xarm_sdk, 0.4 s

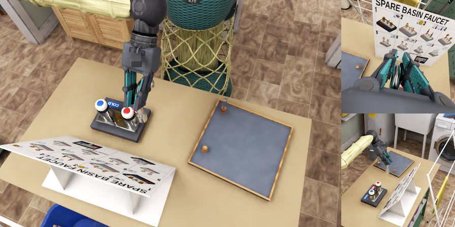R 785 -74 281, 61 -14 -78, -22 -97 -1, 16. Camera 1110 117 834, -47 -14 -87, -17 98 -7
arm.set_servo_cartesian([784.7, -74.1, 281.1, -179.6, -38.4, -13.2])
arm.set_gripper_position(120)

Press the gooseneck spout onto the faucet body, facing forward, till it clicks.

arm.set_servo_cartesian([757.4, -162.9, 252.2, -180.0, -37.6, -11.3])
arm.set_gripper_position(58)
